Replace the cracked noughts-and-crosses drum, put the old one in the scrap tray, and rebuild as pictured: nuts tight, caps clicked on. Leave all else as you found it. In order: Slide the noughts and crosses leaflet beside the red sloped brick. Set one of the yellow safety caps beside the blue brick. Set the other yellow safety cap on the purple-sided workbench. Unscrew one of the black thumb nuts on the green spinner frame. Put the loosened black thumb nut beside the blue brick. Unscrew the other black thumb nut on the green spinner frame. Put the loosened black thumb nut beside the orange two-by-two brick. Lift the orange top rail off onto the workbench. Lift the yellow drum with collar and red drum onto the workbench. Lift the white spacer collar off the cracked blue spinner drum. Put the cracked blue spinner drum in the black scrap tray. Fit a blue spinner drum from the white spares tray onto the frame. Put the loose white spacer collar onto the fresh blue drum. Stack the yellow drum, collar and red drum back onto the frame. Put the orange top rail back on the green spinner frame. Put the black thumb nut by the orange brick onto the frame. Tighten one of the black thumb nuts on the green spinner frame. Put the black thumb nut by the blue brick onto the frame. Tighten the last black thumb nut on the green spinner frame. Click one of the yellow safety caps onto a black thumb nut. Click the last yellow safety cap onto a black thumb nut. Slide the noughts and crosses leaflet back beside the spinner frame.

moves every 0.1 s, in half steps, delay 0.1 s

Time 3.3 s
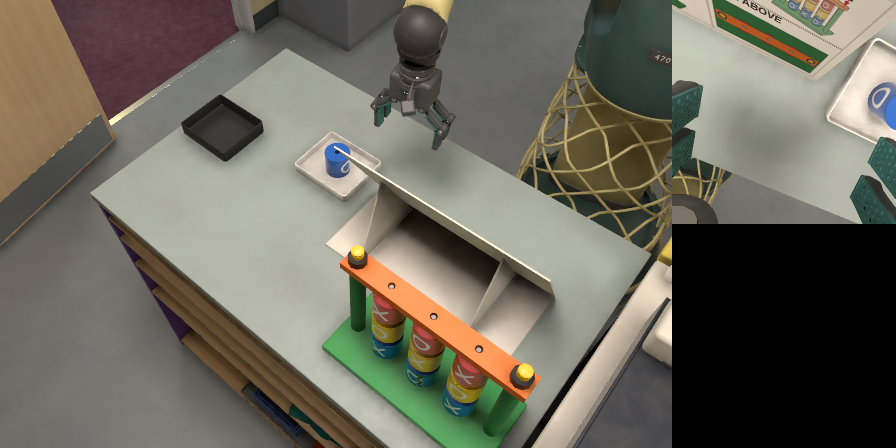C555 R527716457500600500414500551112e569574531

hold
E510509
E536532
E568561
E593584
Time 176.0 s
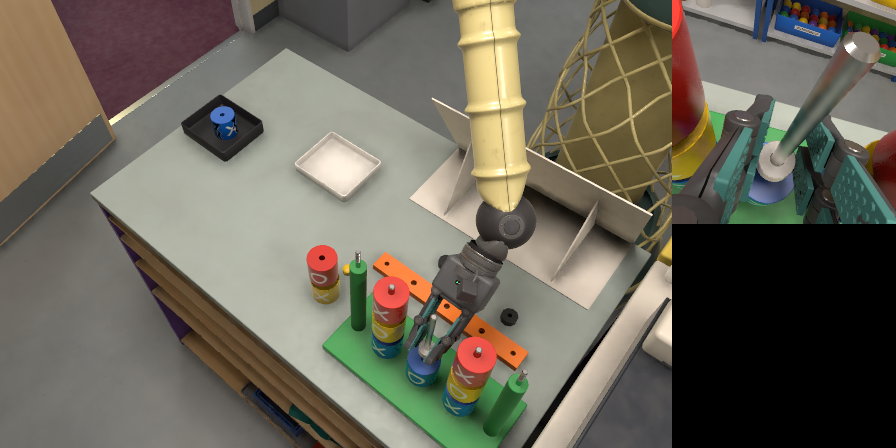C555 R527725348451567444425499566026e546601463

R502524501e494524501
R502516501500500500514
R500508500
hold
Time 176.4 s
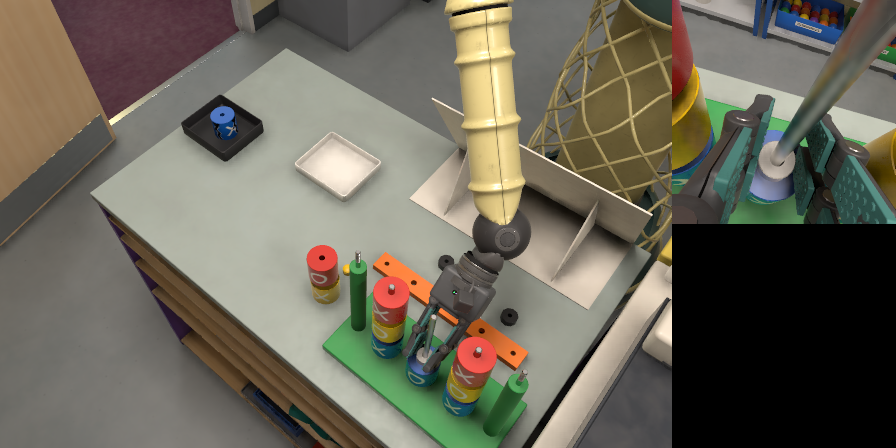C555 R527732348451567444425499566032e545607462

hold
hold
hold
hold
R510492510
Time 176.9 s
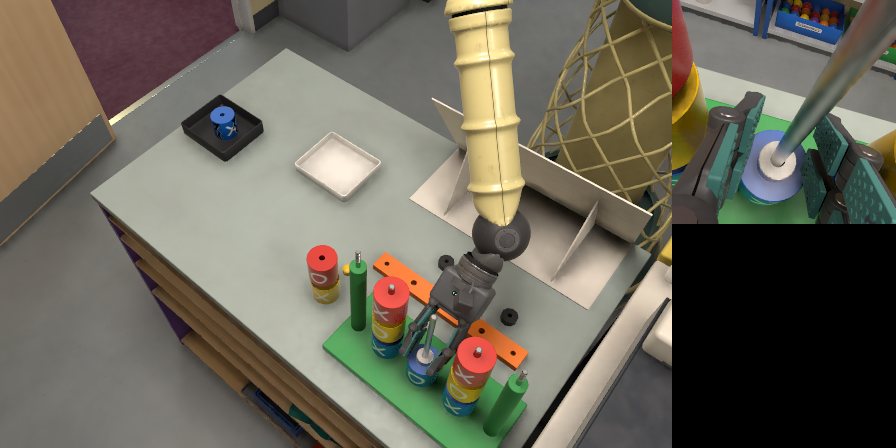C555 R527732348451567444425499566040e545607462

R522482523
R533466538
R542460550500498500530
R540462549500496500500
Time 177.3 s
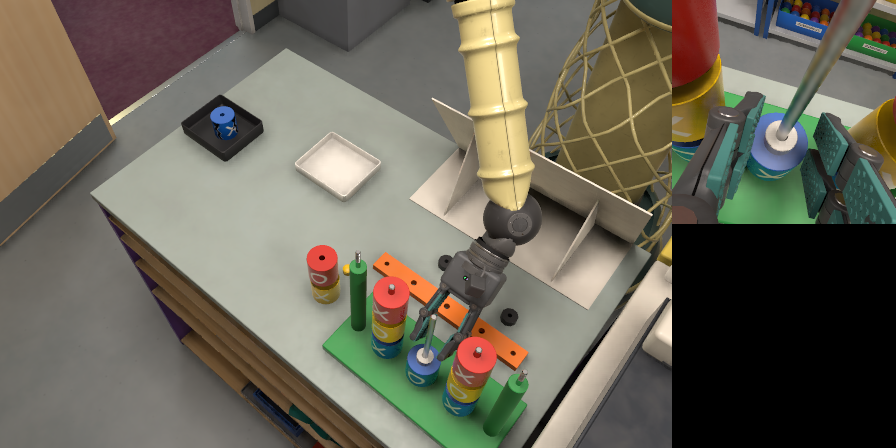C555 R532727354451567444424499566040e544602464

R530474545500494500500e479468529
R506484549500492500500
R477490559499488502500
R449494574499484502500
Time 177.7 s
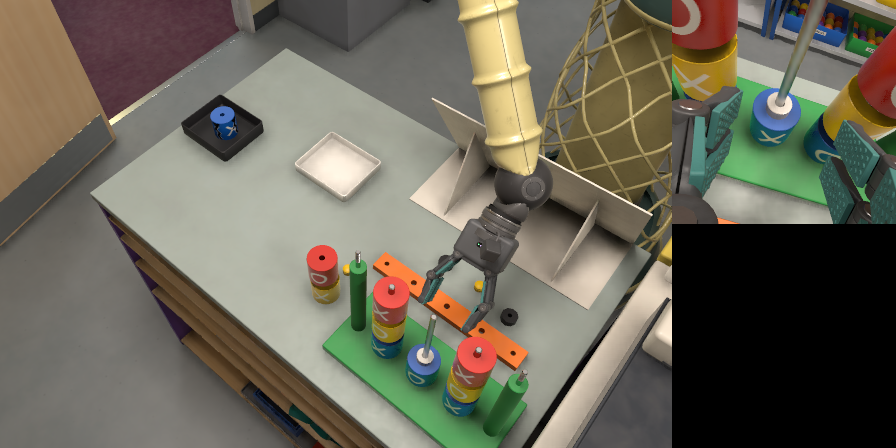C555 R536721364454566441421499561070e539593471

R429496586497482500500e419496601
R419496589497480500500e412504619
R416500589497480500500e419510623
R414502588496480502500e425514628
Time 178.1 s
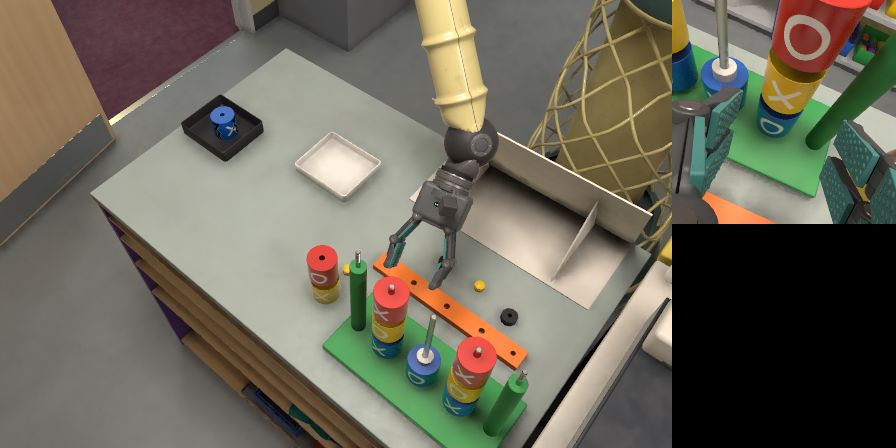C555 R522721383462565434413499550070e524592492

R419506586496480502500e432524628
R417516584499482502500e439536626
R420528581497482500500
R426550574497484500500
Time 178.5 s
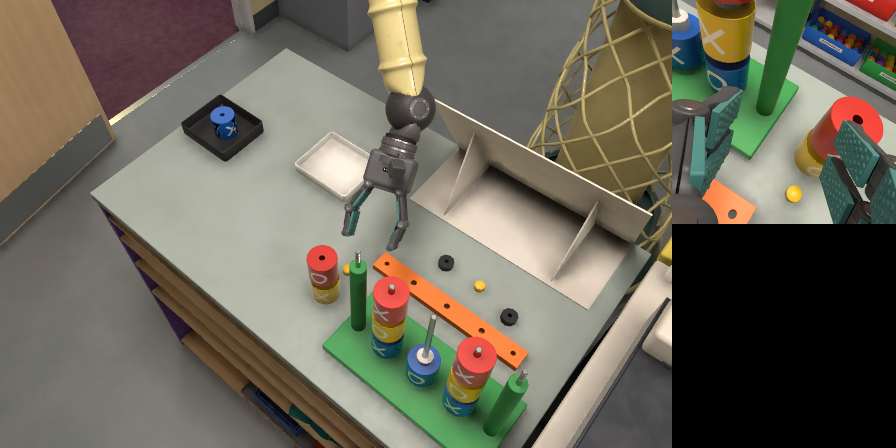C555 R505723402471563428407499537070e510597519

R436570564497486500500
R456586544497490500500
R473590530499494502500
R489572514
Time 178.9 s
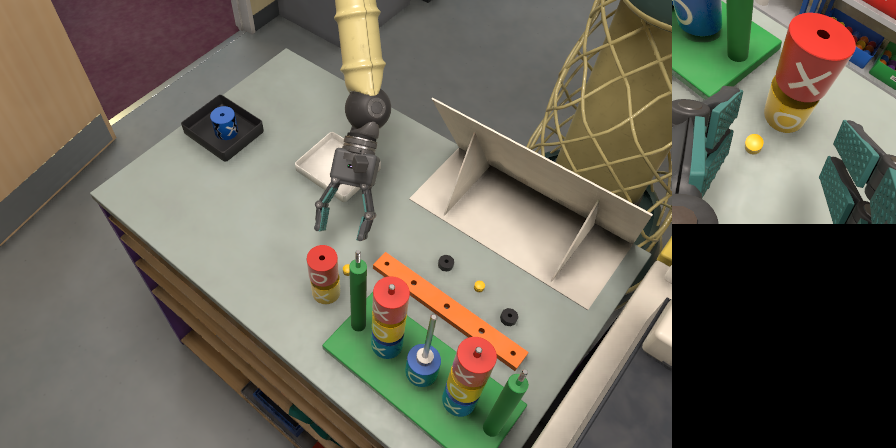C555 R493739414478562425404500528070e503614539

R497546503
R503520500
R503504500
hold
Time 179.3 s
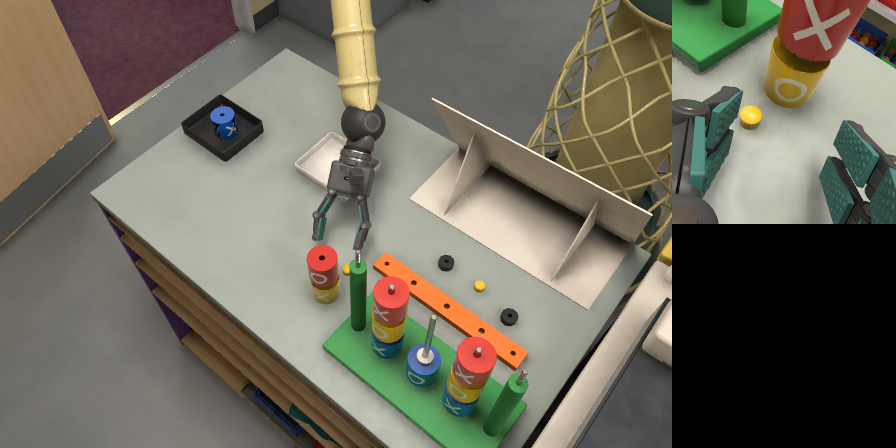C555 R491748415478561424404499528070e502624540

hold
hold
hold
R503498497
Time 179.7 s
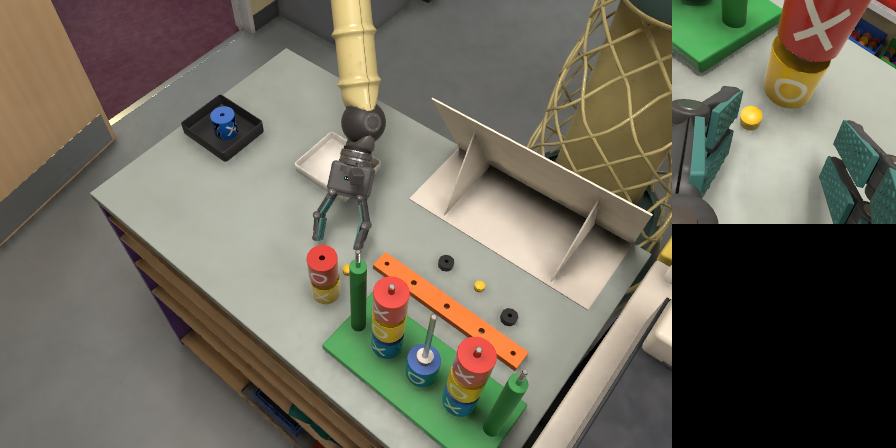C555 R492748415478561424404499528070e502624540

hold
R504500498
R503500500
hold
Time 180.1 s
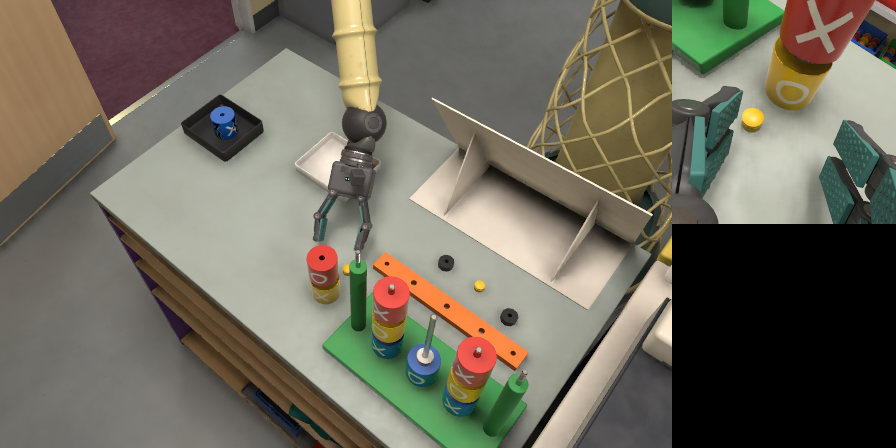C555 R492748415478561424404499528070e502624539

hold
R494502485
R488506467
R484512448
R481516435
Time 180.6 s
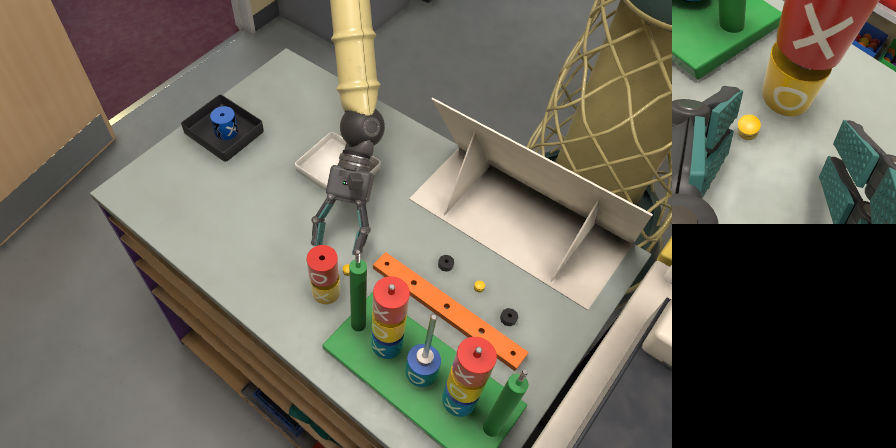C555 R491749411478561424404500528070e502625536

R483516436e513530453
R486512444500500500500e512530458
R489512457
R491508467
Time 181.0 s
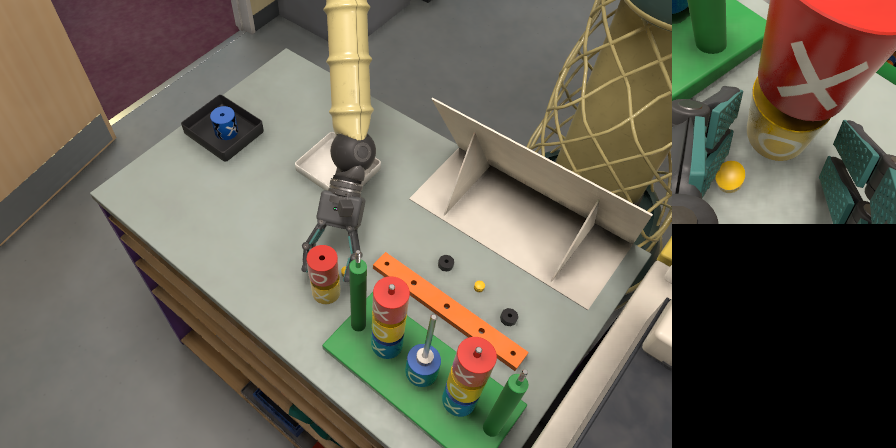C555 R486752398478562424404500527070e505631526

R497502479
hold
hold
R500498500500500500460
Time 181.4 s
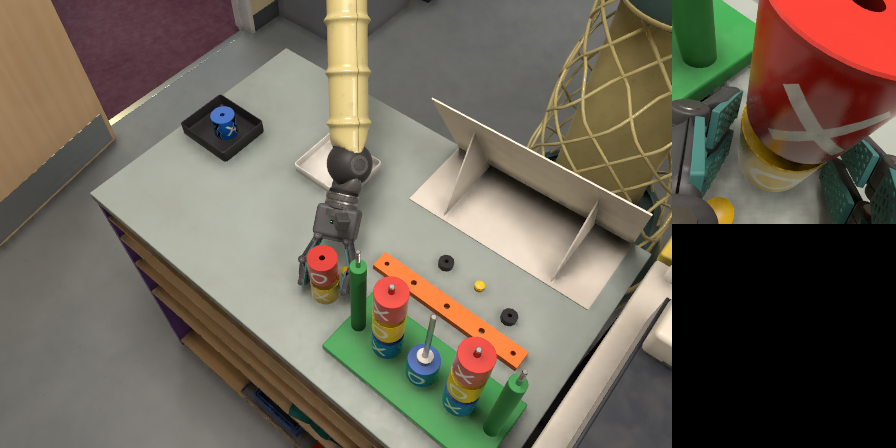C555 R485753393478562424404500527070e506633522

R500500500500500500460
R501500498500500500460
R503498500500500500460
R503498500500500500490
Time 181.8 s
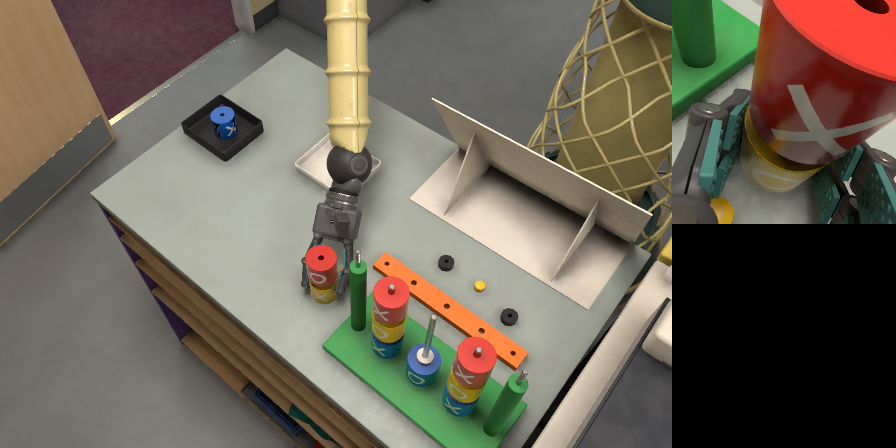C555 R485753393478562424404500527055e506633522

R500498500500500500490
R500498500500500500490
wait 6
R502498501
hold
hold
R500498500
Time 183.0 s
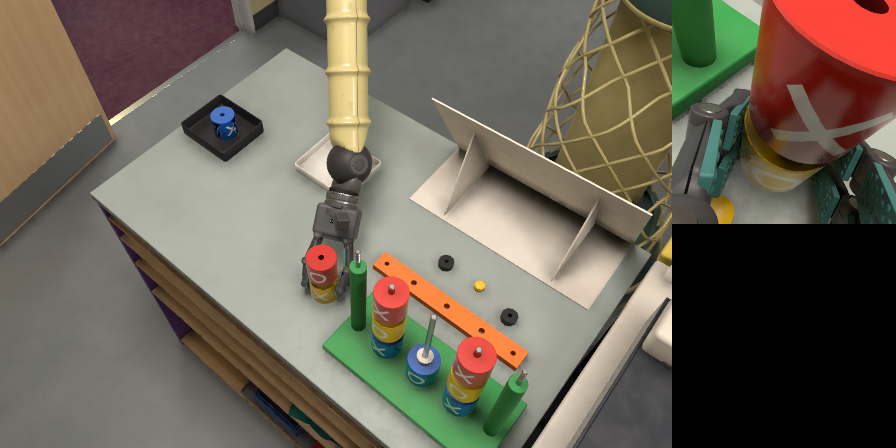C555 R485753394478562424404500527055e506633522

hold
R502496501
R502488501
R503474500
R506452499500502500500
R513430500500504500500
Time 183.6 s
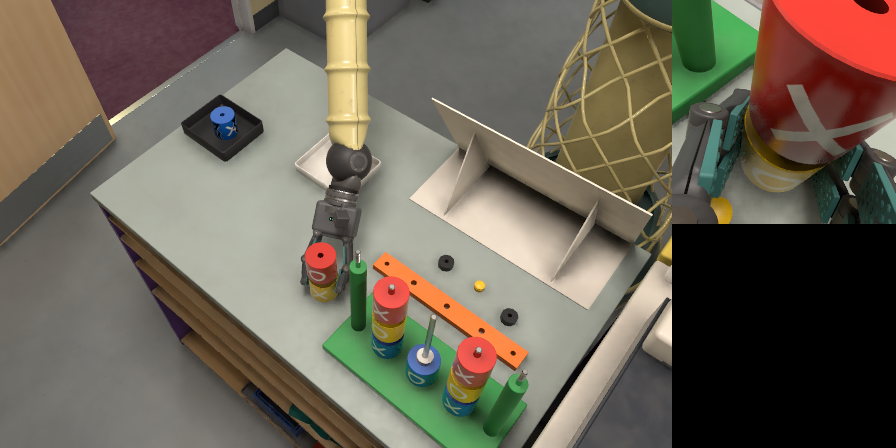C555 R485751394478561424404500527055e506631522

R518406500500506500500
R526390500502508501500
R531384500502510501500e521374481
R534382500502512501500e528374482
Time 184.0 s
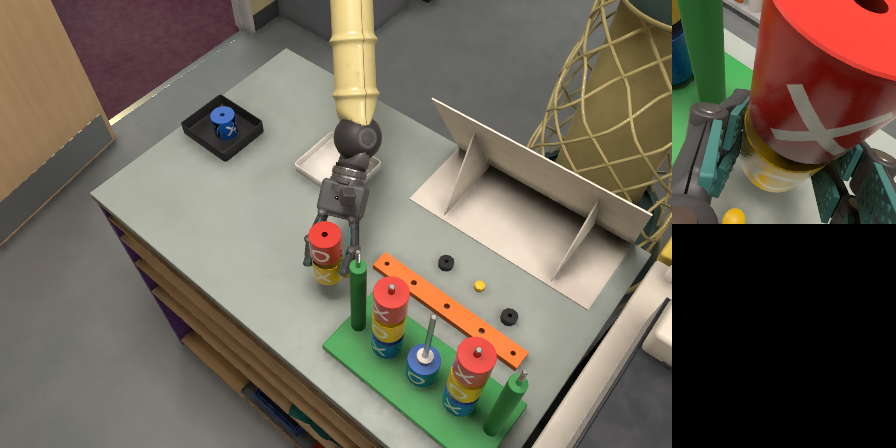C555 R488732394475561425405500531055e507611521

R535384498501514498500e535376483
R538386495501514498500e545378477
R543388489502514501500e554380469
R549392481502514501500
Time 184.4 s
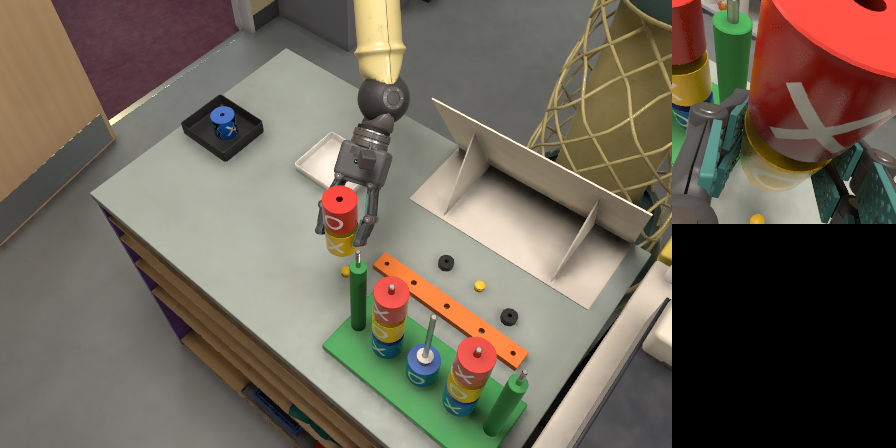C555 R495708394468561427408500540055e513586518

R557402472502516501500
R565418463502516501500
R568444452503514500500
R568466442501512498500e574458423
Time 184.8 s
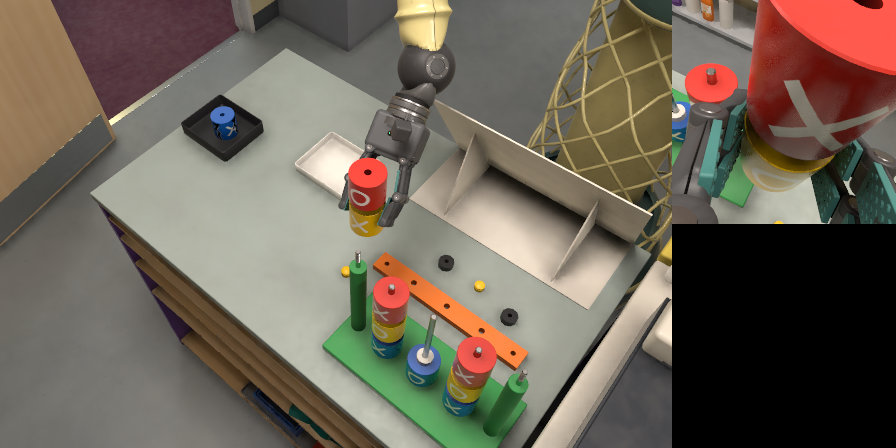C555 R507687388460561431413500550055e528563508

R573488428500512500500e571484411
R572502417499512502500e577500398
R564514405500512500500e582514391
R552520400500512500500e578526396
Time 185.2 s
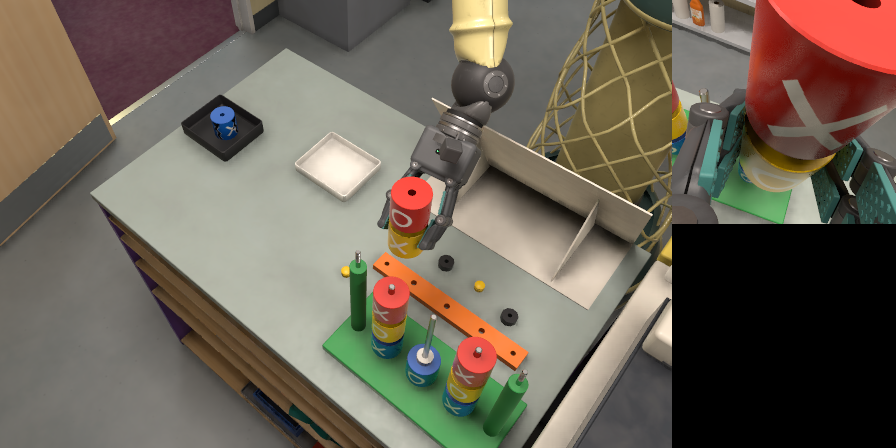C555 R521684373454561436418500558055e544558489

R536524413500512500500e566534411
R520522428500510500500
R507516451
R501510470499502502500
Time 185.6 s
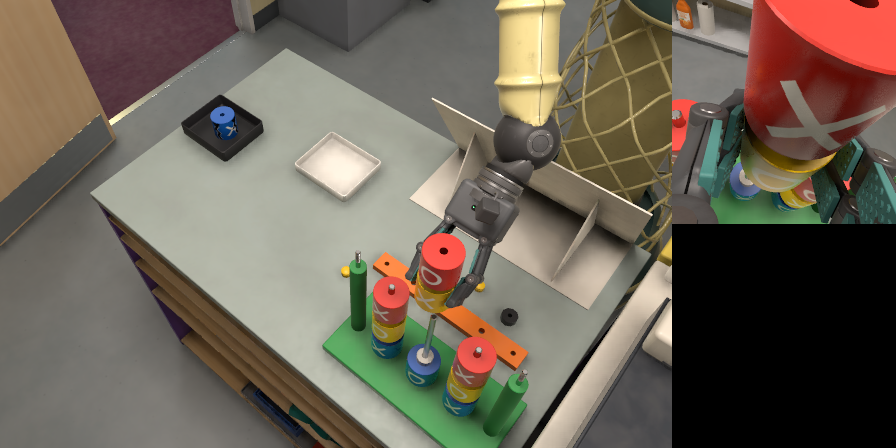C555 R528688354449562441424499565055e559564469

R499504489
R501500498
hold
hold
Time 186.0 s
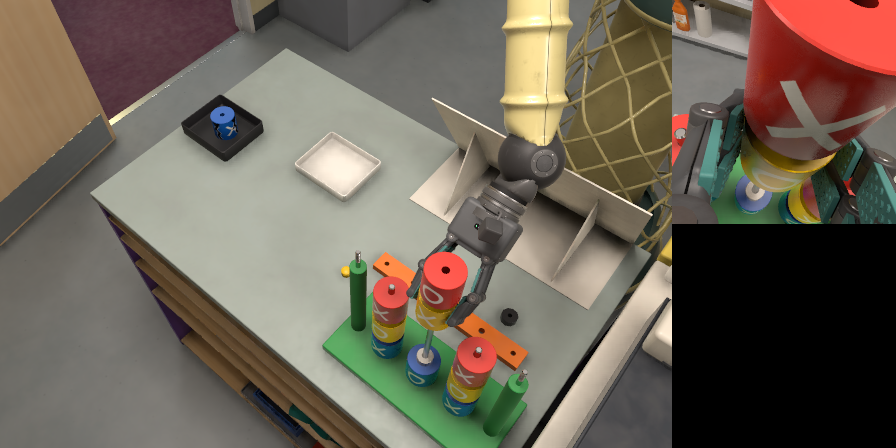C555 R528690350448561441425499566055e561567465

hold
hold
R500500500
R499500502
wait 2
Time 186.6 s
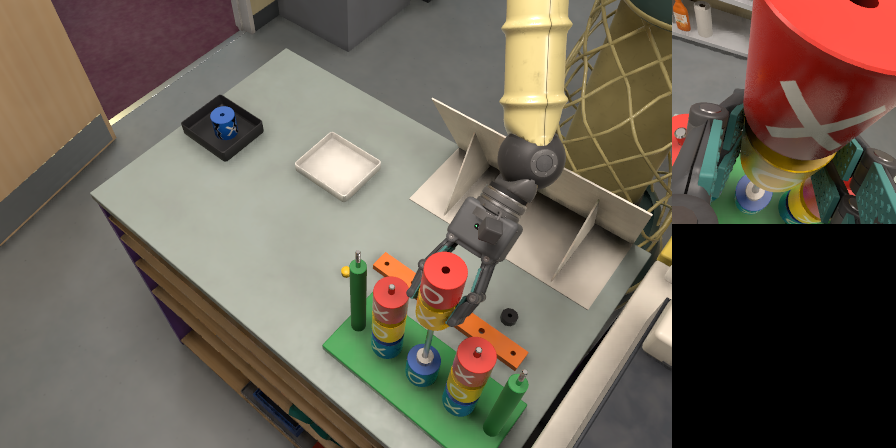C555 R528690350448561441424499566055e561567466

hold
R501504498
R501510496
R500512497
